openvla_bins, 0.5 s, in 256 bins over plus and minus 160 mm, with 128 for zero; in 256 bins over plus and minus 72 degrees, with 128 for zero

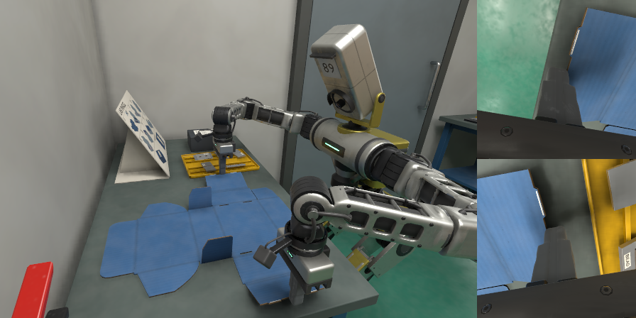R -60 44 990, -3 92 40, -30 -39 87, 0. L 108 257 500, -2 92 38, -31 -37 88, 0. Base. Camera 1269, 3 -92 -39

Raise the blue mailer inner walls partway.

127 116 130 128 128 128 0 131 122 118 128 128 128 0 128 128 128
